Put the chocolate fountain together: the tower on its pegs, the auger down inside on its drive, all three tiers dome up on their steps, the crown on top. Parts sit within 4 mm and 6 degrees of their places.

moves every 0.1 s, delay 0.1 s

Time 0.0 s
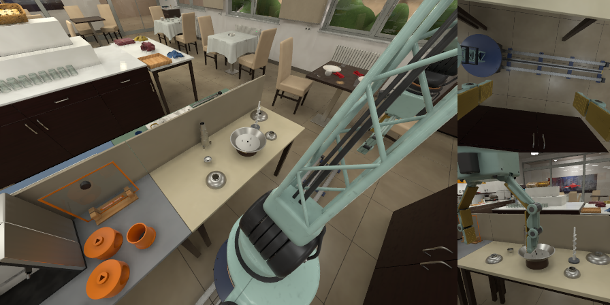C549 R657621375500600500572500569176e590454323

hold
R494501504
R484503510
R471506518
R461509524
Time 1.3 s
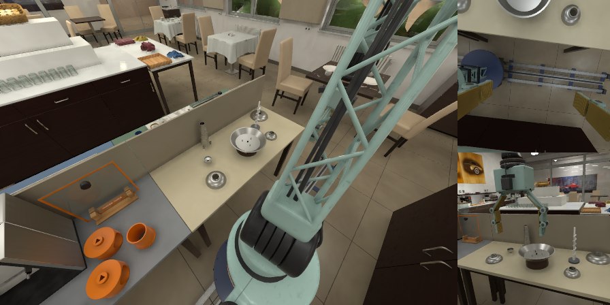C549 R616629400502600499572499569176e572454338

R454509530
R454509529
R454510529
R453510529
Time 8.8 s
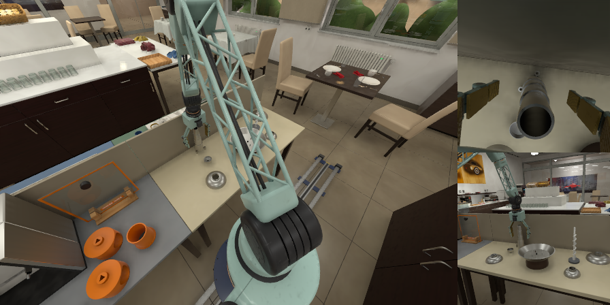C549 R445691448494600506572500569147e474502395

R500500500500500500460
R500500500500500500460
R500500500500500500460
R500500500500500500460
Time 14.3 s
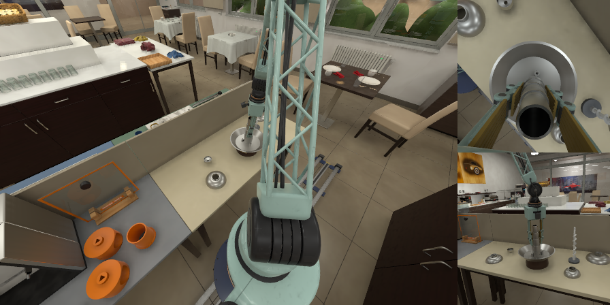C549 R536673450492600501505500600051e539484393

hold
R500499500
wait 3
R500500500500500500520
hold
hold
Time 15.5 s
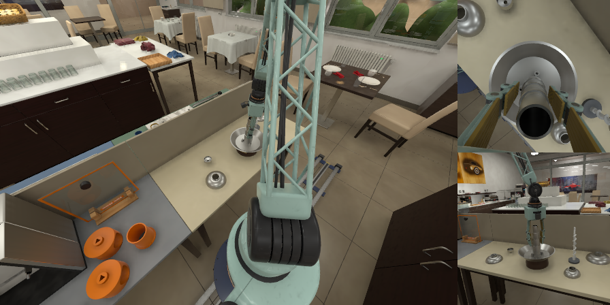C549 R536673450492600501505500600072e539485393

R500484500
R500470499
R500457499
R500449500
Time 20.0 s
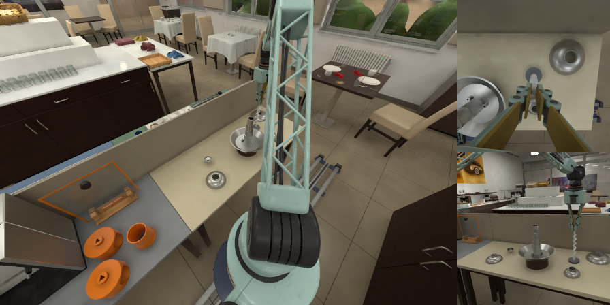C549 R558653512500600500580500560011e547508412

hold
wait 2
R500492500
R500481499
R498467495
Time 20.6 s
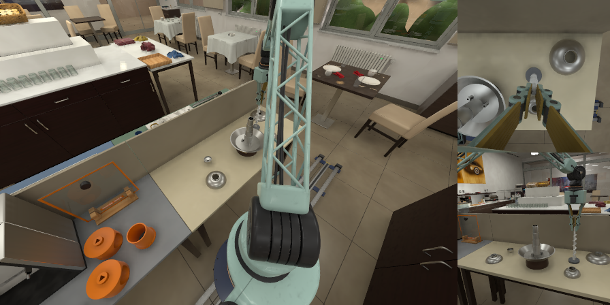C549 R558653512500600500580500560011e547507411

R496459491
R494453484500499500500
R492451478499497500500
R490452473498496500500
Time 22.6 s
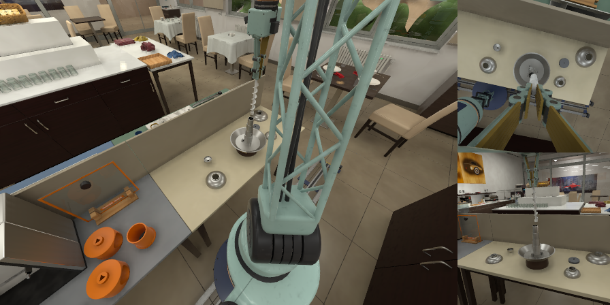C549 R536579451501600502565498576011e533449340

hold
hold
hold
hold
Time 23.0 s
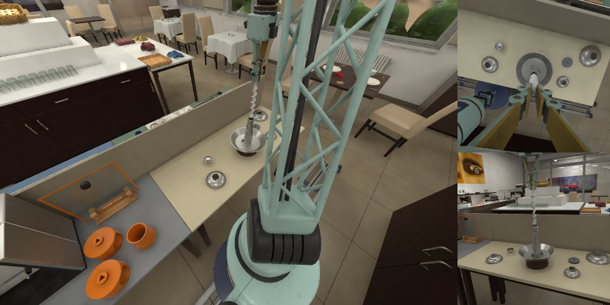C549 R536583450500600499565500576011e533450342

hold
hold
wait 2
R501509500
R501519500
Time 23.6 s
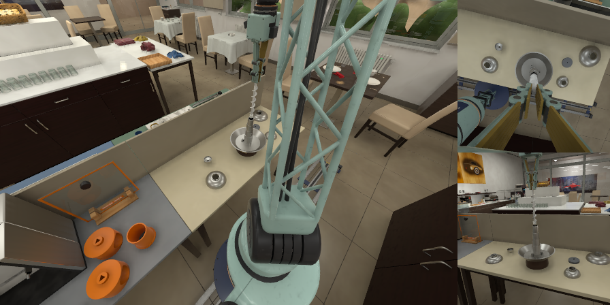C549 R536583450500600500565500576011e533450342

R500526501
R499527500
R500531500
R500537500
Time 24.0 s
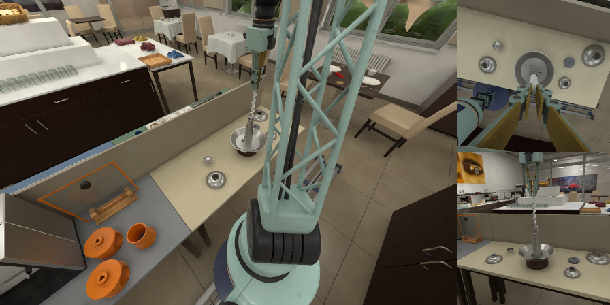C549 R536592450500600499565500576011e533452346

R500541500
R499544500
R500546500
R500546500
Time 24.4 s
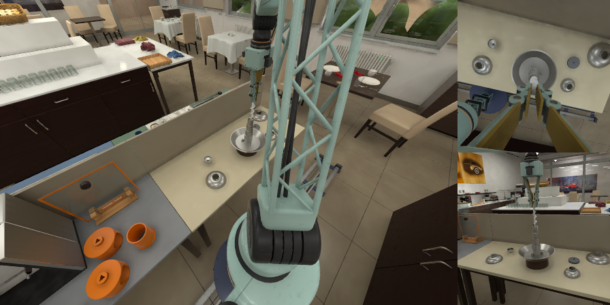C549 R536612450500600499565501576011e533456355

R500544500
R500540500
R500530499
R500518499
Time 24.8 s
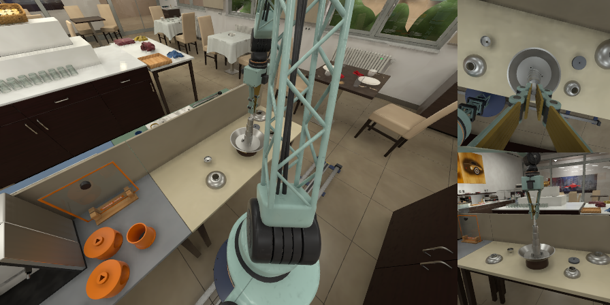C549 R536631450500600499565501576011e534462366

R500507499
hold
hold
hold
R500501501
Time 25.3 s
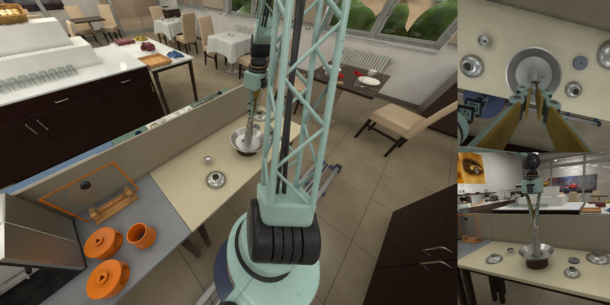C549 R536634450500600500565500576011e534464368

R499502501
R499503501
R500503500
R500504500
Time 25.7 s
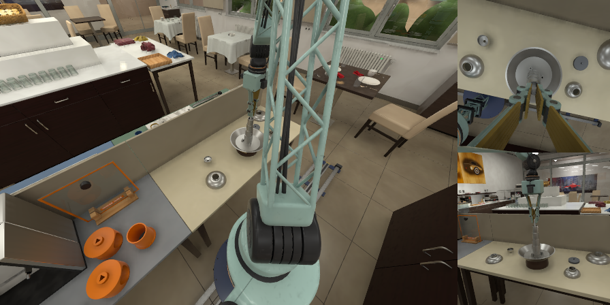C549 R535635450500600500565500576011e534464369

R500504500
R500504500
R500504500
R500504500
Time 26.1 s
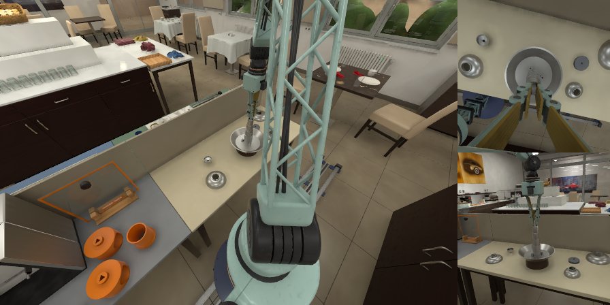C549 R536637450500600500565500576011e534465370

R500504500
R500503500
hold
R500501500
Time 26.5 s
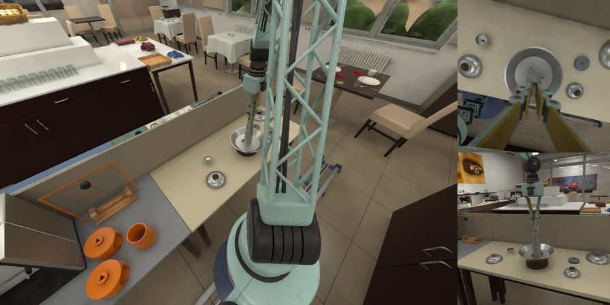C549 R536638450500600500565500576011e534466371

hold
hold
R500501500500500500517
hold
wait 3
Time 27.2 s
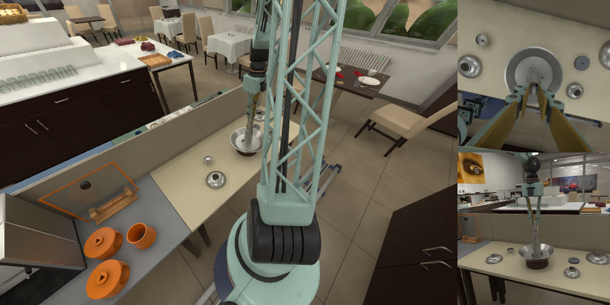C549 R536638450500600500565500576027e534466371

hold
R500492501
R500479500
R503470506
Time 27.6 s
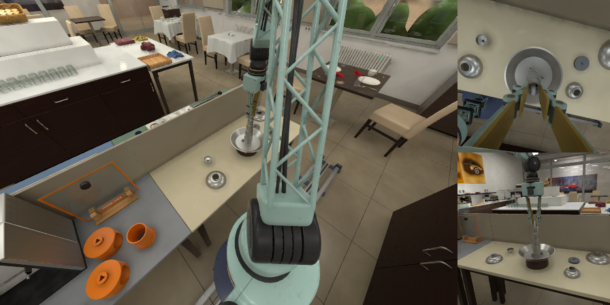C549 R536636450500600500565500576028e534466370

R507470518
R511482533500501500540
R516497545499502500540
R519511552499502500540
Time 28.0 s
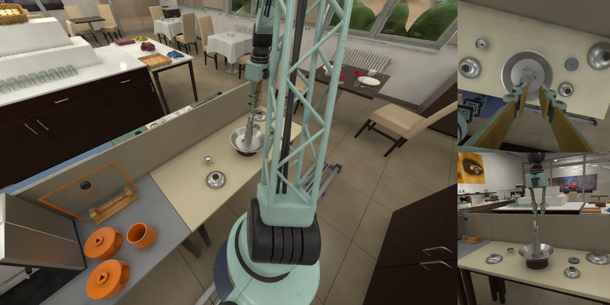C549 R539625460500600500565500576028e535464368

R519519554500501500540
R518522551501501500540
R518524551502501500530
R519528551
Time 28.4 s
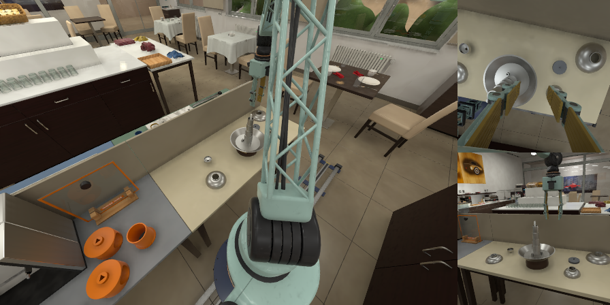C549 R546633482499600498567502574071e539477386

R518528549503502499500
R517529548
R517531549
R518532548503501500500
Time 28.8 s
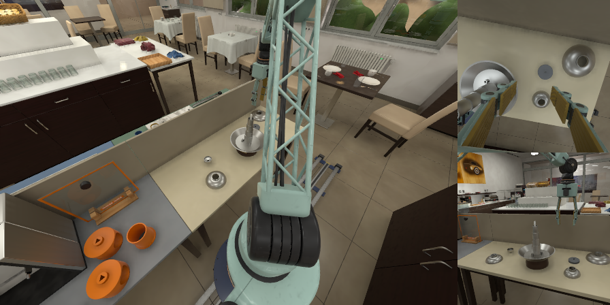C549 R553644502500600498568502573084e544495402

R517533548503502500500
R517534547503502499500
R517535546
R516536545503501499500
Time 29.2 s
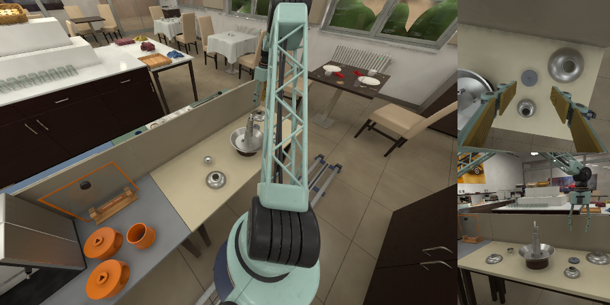C549 R560657522499600497570502572084e548517417

R516536544
R514536541503502499500
R513534536
R512532533
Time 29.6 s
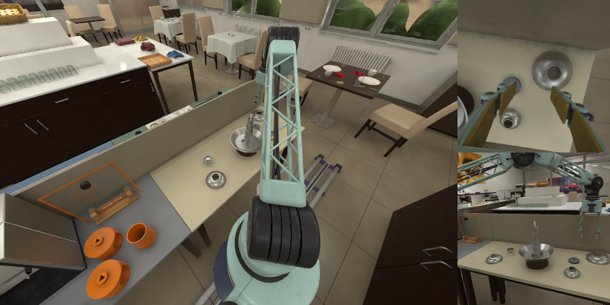C549 R566671540500600497571502570084e551545430

R511530527503501500500
R509527522
R507525519
R506524519
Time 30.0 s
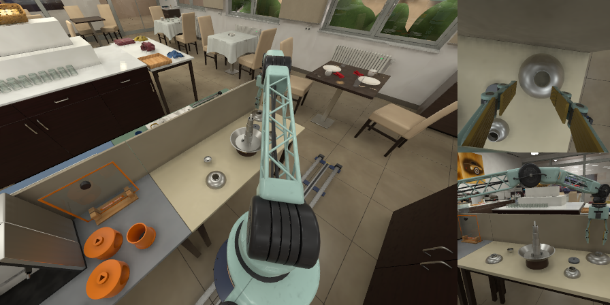C549 R570682550499600498572502569084e554571437

R505525515
R504524511
R502517506
hold
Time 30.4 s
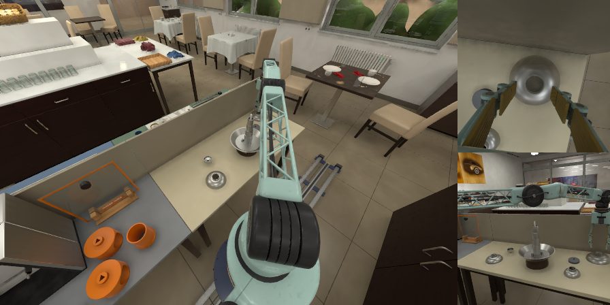C549 R572691555500600499572501569084e555596439

hold
hold
hold
hold
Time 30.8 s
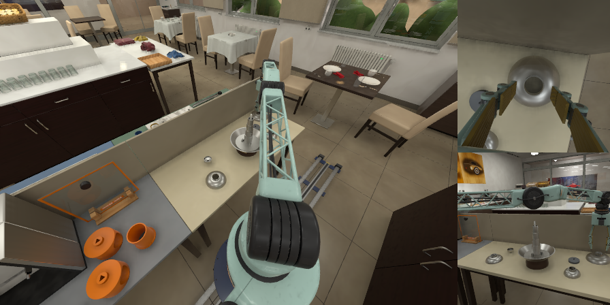C549 R572692555500600500572500570084e555599439

R500512501
R500523500e498509499
R500528500e499511500
R499519500e500516501
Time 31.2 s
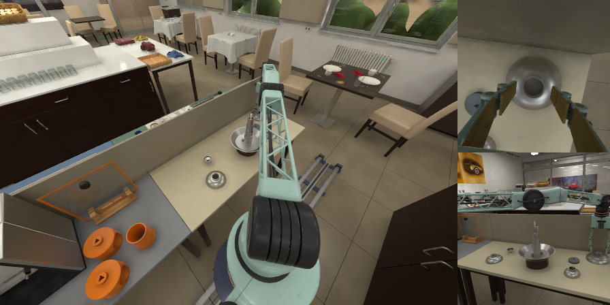C549 R572696555500600500572500569084e555601439

R500511501e499511498
R500502501501500500461
hold
R500502501
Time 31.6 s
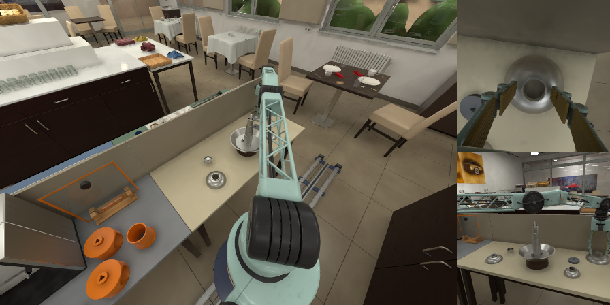C549 R572701555500600500572500570084e555604439

hold
hold
hold
hold
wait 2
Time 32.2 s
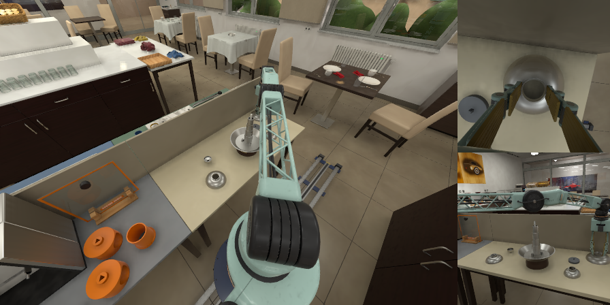C549 R572702555500600500572500569058e555603439

Re499515500
R500498500e499520499
Re500520500
hold
hold
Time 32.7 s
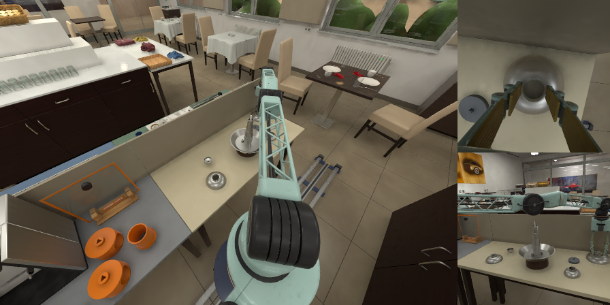C549 R572704556500600500572500569058e555610439

R500500501
R500496499e501478503
R499487498
R499476496
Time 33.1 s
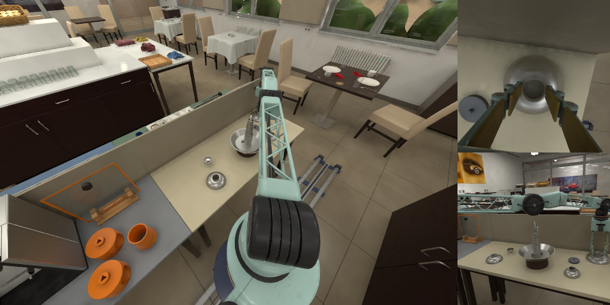C549 R572704555500600500572500570058e555607439

R497468493
R496468488
R495468485
R494467483
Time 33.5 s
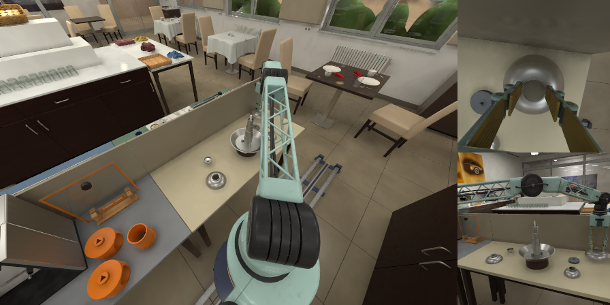C549 R571693552500600501572500569058e555580438

R493466478
R491463474498500500500
R490460470
R489460468
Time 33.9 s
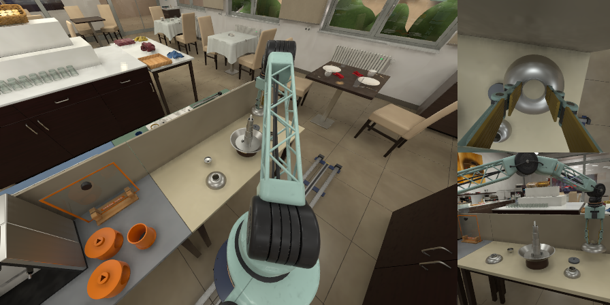C549 R568679544500600502572498569058e553552432

R488459465
R487459463
R487459461
R487460460
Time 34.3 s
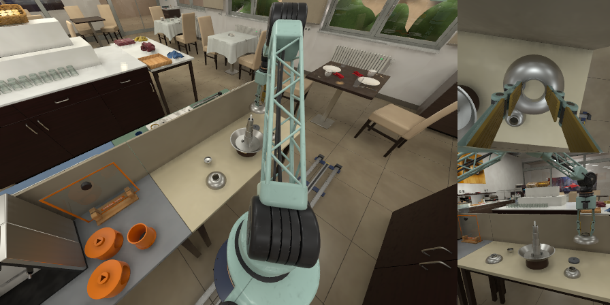C549 R563662529500600503572498569058e549525422

R486461460
R485462460
R485463459
R485465458
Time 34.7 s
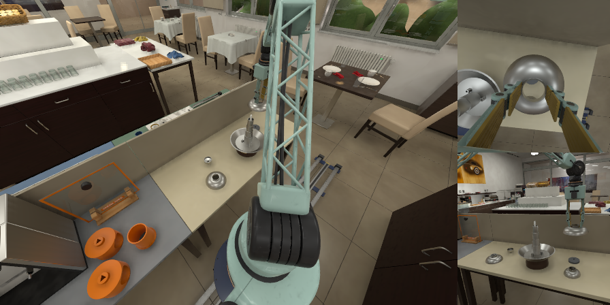C549 R557646512500600503572498569058e546502408

R485466457
R485467457
R485467457
R484469455
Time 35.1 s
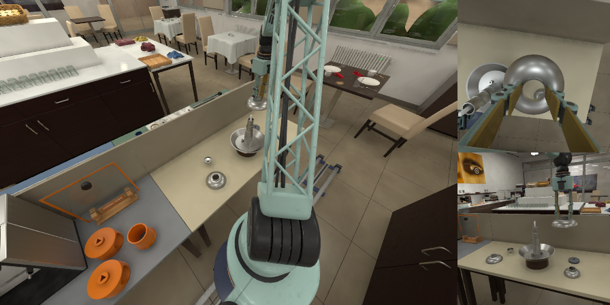C549 R551632493500600503572498569058e542483392

R483471454
R483473453
R484476453
R483480451
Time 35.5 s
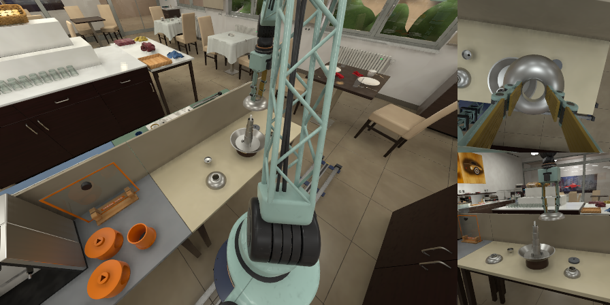C549 R544619473500600503572498569058e537468374

R483492453
R485506458
R490516471
R495518486
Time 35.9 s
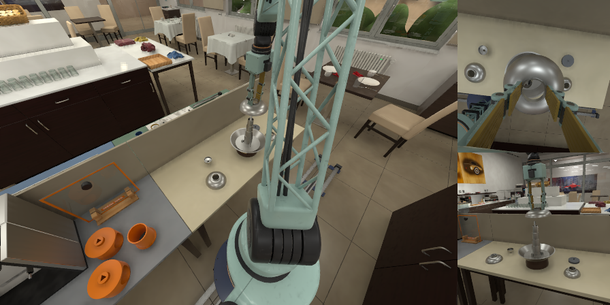C549 R538615455500600503572498569058e534458359

R498513497
hold
hold
R500499501
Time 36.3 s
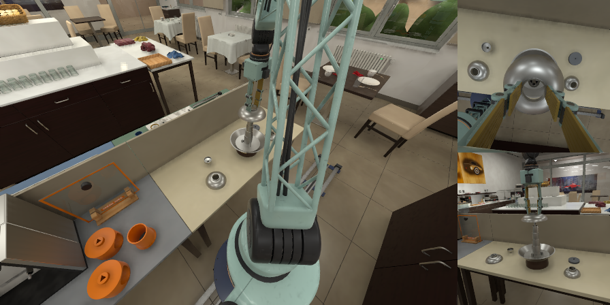C549 R536621449500600500572500570058e534459360

hold
hold
hold
R500511500
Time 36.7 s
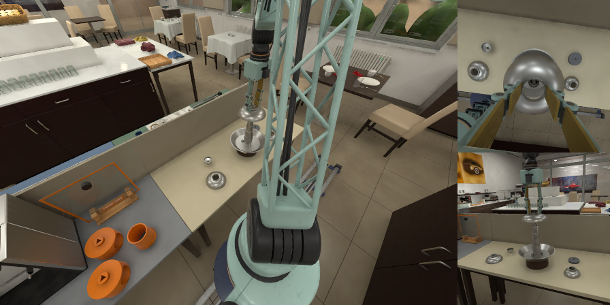C549 R536621449500600500572500569058e534459361

R500524500
R500535501
R500539501
R500541501
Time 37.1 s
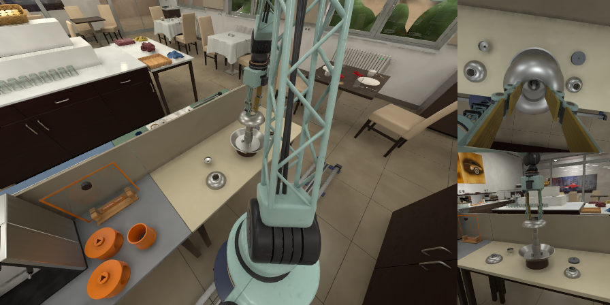C549 R536632450500600499572501569058e534463366

R499542499
R500541499
R500540500
R500534500
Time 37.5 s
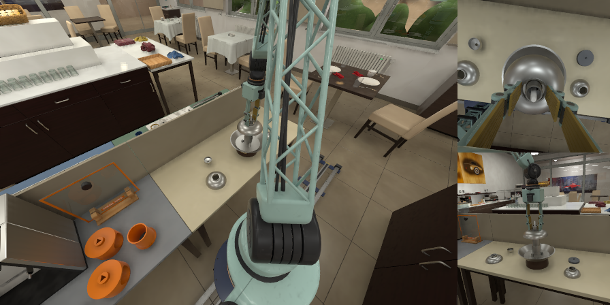C549 R536651450500600500572500569058e534471378

R500527500
R500519500
R500517500
R500522500
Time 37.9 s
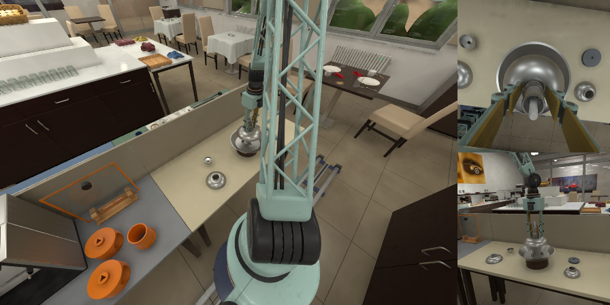C549 R536662450500600500572500569058e534477386

R500527499
R500525500
R500515500
R500506500
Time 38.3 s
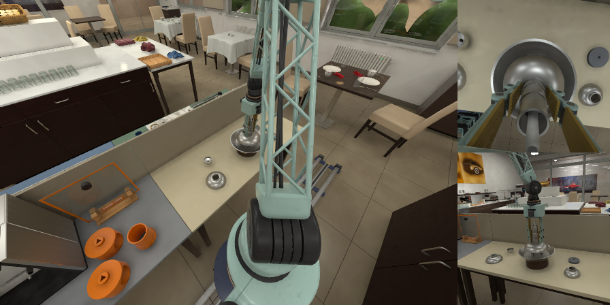C549 R536672450500600500572500569058e534484392

R500501499
R500499499
hold
hold
hold
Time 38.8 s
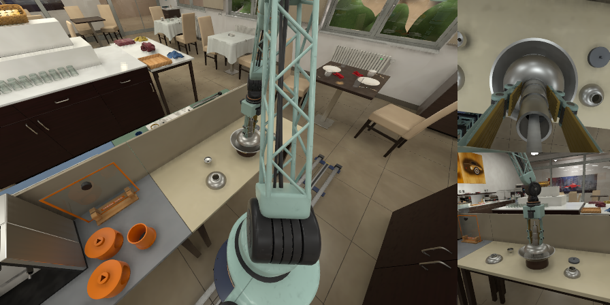C549 R536673449500600500572500569058e534485394

R500500500500500500517
hold
hold
hold
hold
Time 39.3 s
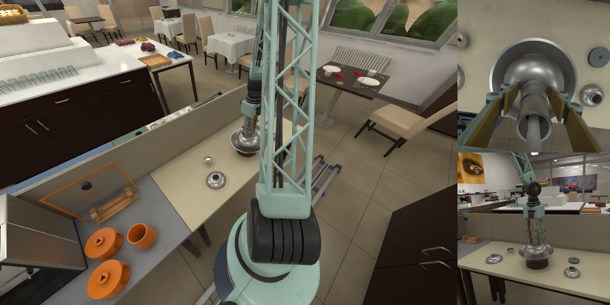C549 R536673450500600500572500569072e534485394

hold
R500498500
R500487500
R500473500
R500458500
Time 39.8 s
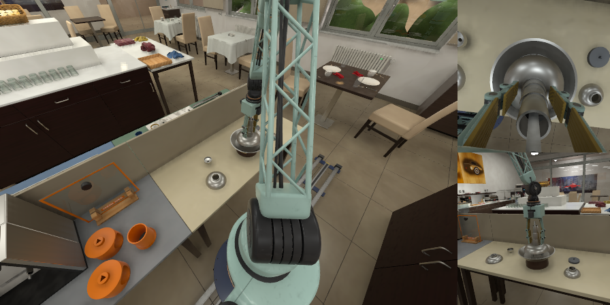C549 R536673449500600500572500569076e534483392

R500450500
R500445500
R500444500
R500445500
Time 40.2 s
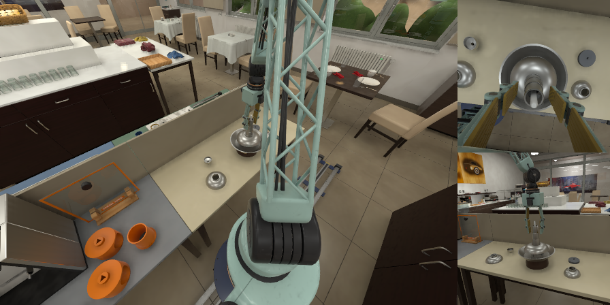C549 R536651450500600501572499569076e534471379

R498447498
R492455491
R485466482
R476486471
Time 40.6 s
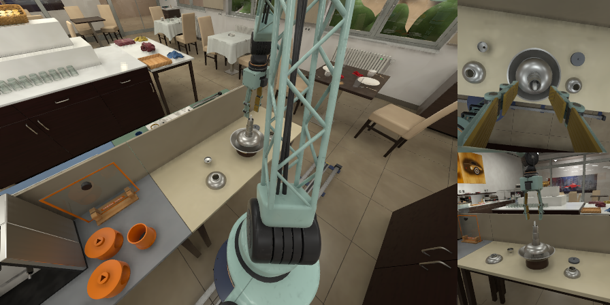C549 R534629448500600501572499569076e533461363

R469504463
R466519460
R468525461
R470529462
